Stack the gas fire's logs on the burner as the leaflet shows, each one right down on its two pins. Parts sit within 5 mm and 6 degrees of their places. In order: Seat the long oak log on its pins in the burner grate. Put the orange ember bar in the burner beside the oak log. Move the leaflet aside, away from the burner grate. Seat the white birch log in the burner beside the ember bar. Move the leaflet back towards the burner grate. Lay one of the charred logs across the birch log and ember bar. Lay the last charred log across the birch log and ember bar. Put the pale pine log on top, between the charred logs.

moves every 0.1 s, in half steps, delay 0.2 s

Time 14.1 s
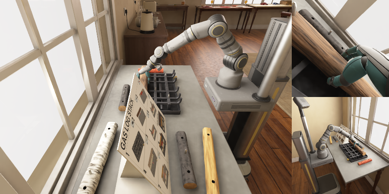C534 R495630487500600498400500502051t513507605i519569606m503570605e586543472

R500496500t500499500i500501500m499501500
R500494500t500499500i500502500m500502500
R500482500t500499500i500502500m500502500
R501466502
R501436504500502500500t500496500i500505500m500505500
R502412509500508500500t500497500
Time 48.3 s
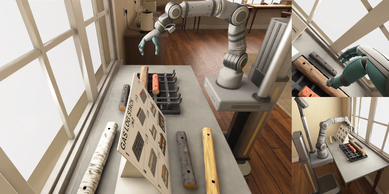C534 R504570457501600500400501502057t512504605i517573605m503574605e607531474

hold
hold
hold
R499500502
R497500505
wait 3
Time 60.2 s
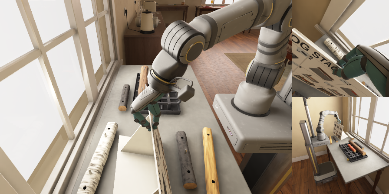C534 R503575329524597499403524506000t513530604i517541605m504544605e585514371

R491512496
R480516501
R460518505
R443522505
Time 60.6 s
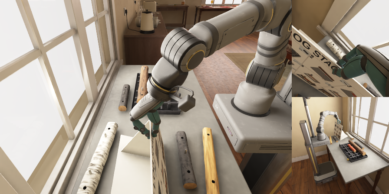C534 R502578326524597499403524506000t513531605i517541605m504543604e583516369

R433528506
R431532506
R439532504
R452528505
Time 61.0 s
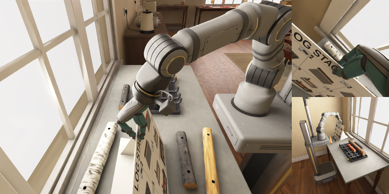C534 R493581326524597499403524506000t513531604i518541605m504543604e577521367

R470520504
hold
hold
hold
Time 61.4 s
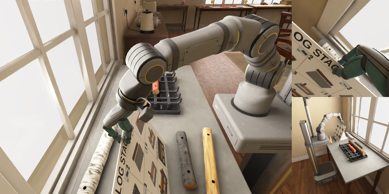C534 R486584326524597499403524506000t514531604i518542606m504543605e570529365

R501502502
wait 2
R502506501t501506498i500498499m500498499
R502506501499500502500t501500500i500501500m500499500
R501494502499496513500t500499500m500501500
R494478502501492527500t500499500i500502501m500502500
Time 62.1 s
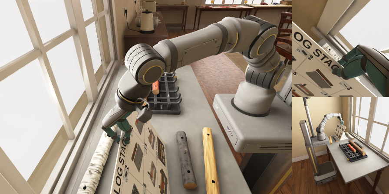C534 R485585326524597499403524506000t513530604i518543606m504543605e569529365

R484454502502494537500t500499500i500503501m500503500
R476436504503496541500t500499500i500504501m500504500
R480428503502498531500t500493499i500514500m500509500
R488430503500500516500t500487500i500520498m500514501
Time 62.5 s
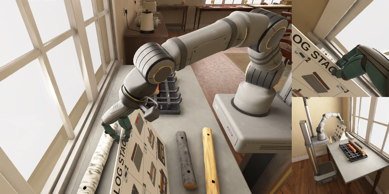C534 R483580326507600500400507504006t513528605i518545606m504546605e575524365

R495448503500500506500t500483500i500520498m500517501
R499470502t499483500i500517499m500518500
Rt499490500
Rt500496500
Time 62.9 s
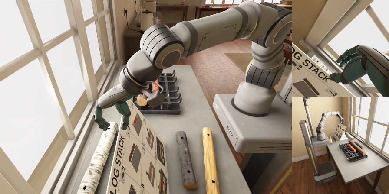C534 R481571326500600500400500503036t513514605i518564605m504561606e577522366

hold
hold
R498500517t500496500i500504500m500504500
R497500534498502499500t500491500i500510500m500510500
R496498569494502500500t500489500i500511500m500512500
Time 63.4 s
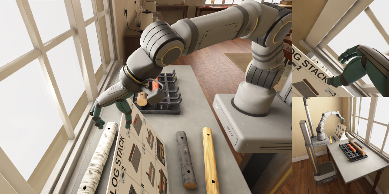C534 R481570326500600500400500503051t513508605i518571605m504571605e577522366

R493496599490502501500i500508500
R492496626488504501500
R490496641488504501500
R490500648485504500500
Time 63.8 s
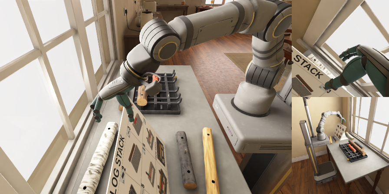C534 R480570335500600497400500504073t513497605i518582605m504582605e578518371

R491502652485504500500
R490508650485504500500
R490514650486506502500
R492524647486506502500
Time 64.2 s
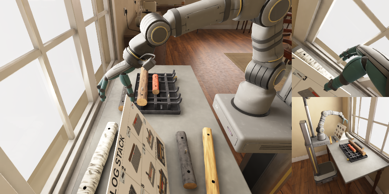C534 R479570358499599489400500506075t513496605i518583605m504583605e581512382

R491536643486506502500
R491554635488504501500e478508543
R491574620490502501500
R494594595492502500500
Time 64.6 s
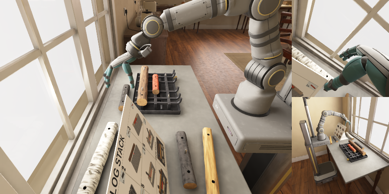C534 R477573381498598481400500509075t513496605i518583605m504583605e581511391

R495604568
R498592538
R499568519
R500538506
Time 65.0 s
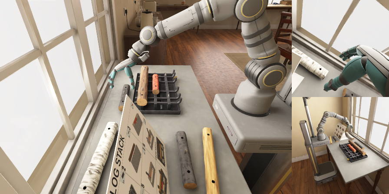C534 R476587398498597476401500511075t513496605i518583605m504583605e576514398

R501516502
hold
hold
hold
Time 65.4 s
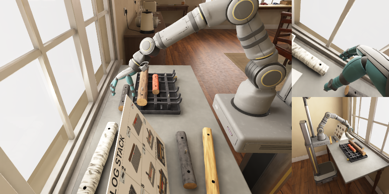C534 R476596401498597476401500511075t513496605i518583605m504583605e573516400

hold
hold
R500498500
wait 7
R488504501
R473510501
R442522501
R418536501
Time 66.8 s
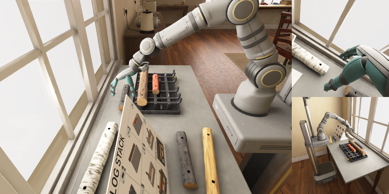C534 R475596400498597476401500511075t513496605i518583605m504583605e571517400

R395550503
R389566503
R405586501
R436602501
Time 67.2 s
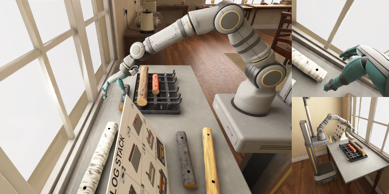C534 R464601401498597476401501511075t513496605i518583605m504583605e563525400

R488602501499502502500
R533592501
R548570500
R537550500
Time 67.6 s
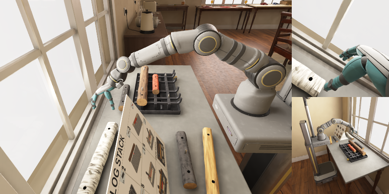C534 R452616401498597476401501511075t513496605i518583605m504583605e551541401

R516530500
hold
hold
hold
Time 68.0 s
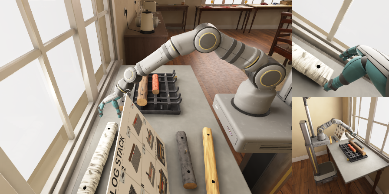C534 R458626401497597476401500511075t513496605i518583605m504583605e552540404

hold
R499514490
R498528478500498500500t500502500i500498500m500496501
R498548469t500504500i500496500m500494501
R497560472i500496500m500495500
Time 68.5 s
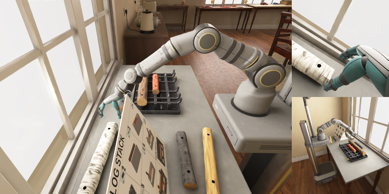C534 R459627400497597476401500511075t513496605i518583605m504583605e552541404

R499564480t500503500i500496500m500497500
R499560488i500499500m499500500
R499548496t500506501i500496501m500498500
R500534500t500499500i500501500m500500499
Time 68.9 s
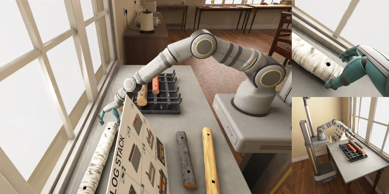C534 R458636396498597476401500510066t513500605i518578606m504578605e550546403

R500520500t500503500i500498500m500498500
Rt500506500i500496500m500498500
Rt500509500i500494500m500497500
Rt500498499i500501499m500501500
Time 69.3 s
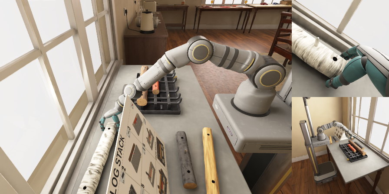C534 R458642395498597476401500511063t513502605i518577606m504577605e548551404

R501498502502500499500t500495499
Rt500493499i500504499
Rt500497500i500502500
hold
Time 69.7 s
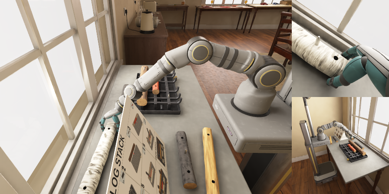C534 R458643395498597476401500511060t513503605i518576605m504576605e548551404

Rt500506500i500493500m500495500
R500500500t500505500i500494500
Rt500505500i500494500m500495500
Rt500505500i500499500m500495500
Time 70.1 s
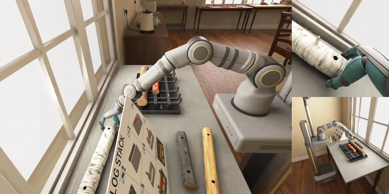C534 R458643395498597476401500511056t513505604i518572605m504573605e548551404

Rm500495500
Rt500501500i500499500m499500500
Rt500508500i500493500m500498500
Rt501516499i500489500m500495499
Rt501522497i500486499m501493499
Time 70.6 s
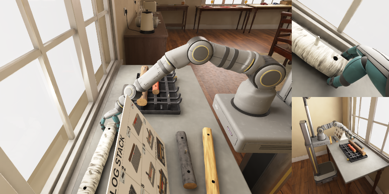C534 R458643395498597476401500511051t513507605i518570605m503571605e548551404

hold
R502498506t501522497i499486498m500492499
R502498516
R505498534
R507498556
R509498578
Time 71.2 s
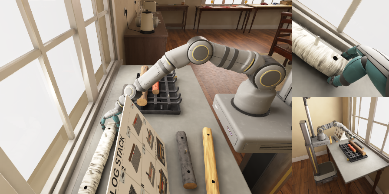C534 R458643397498597476401500510049t513508605i517569605m504570605e548551405

R509498597
R510498607
R510498607
R511498596
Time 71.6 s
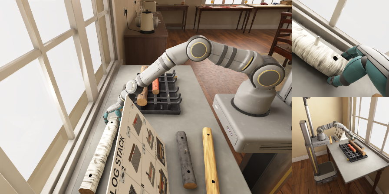C534 R459643408498597476401500510049t513508605i517569605m503570605e549551411

R509500578
R507500556t500511499i500493499m500496499
Rt501500500i500500501m500499500
Rt500499500i500501500m500501500
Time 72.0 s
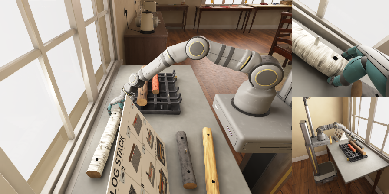C534 R461643423498597476401500510049t513508605i517569605m503570605e551553420

Rt500499500i500501500m500502500
Rt499499500i500502500m500503500
Rt499498500i500503500m500503500
Rt499494500i500507500m500506500
Rt500495500i500505500
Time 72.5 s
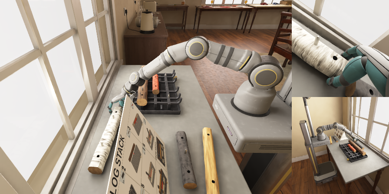C534 R461643426498597476401500511054t514506605i518572605m503572605e552554422

Rt500497500
hold
R500492500t500495500i500505500m500505500
R500478500m500505500
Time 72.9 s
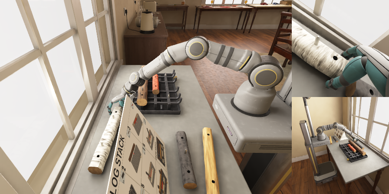C534 R461643425498597476401500511065t513501605i518577606m503578605e552554421

R499452496499500502500i500504500
R500420492e511442480
R497400474496500501500e514430467
R492392448
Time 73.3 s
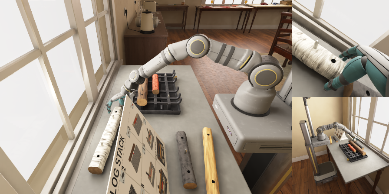C534 R461639425497597476401500511074t513496605i518583606m503582605e552552421

R486410419494500500500
R481438391490500501500
R481468375488500501500
R478486371488500501500
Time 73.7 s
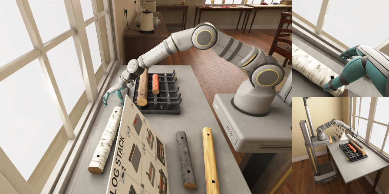C534 R460623416497596474401499511075t513496605i518583606m503583605e554541415

R483496389490500501500
R486498417492500500500
R492500448
hold
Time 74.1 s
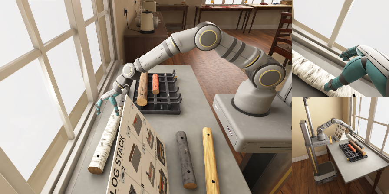C534 R456620396496595468401500511075t513496605i518583606m503583605e553539406

hold
R500498500
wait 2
R504518493
R506540484t500502500i500498500m500498500
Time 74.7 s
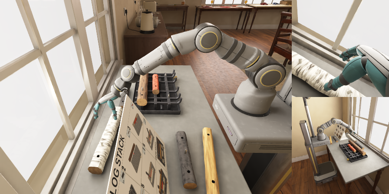C534 R456620391496594466401500511075t513496605i518583606m503583605e553539403

R508568477t500504500i500496500m500495500
R508584477498500501500t500504500
R507590486t500504500i500497500m500495500
R504586493t500504500i500497500
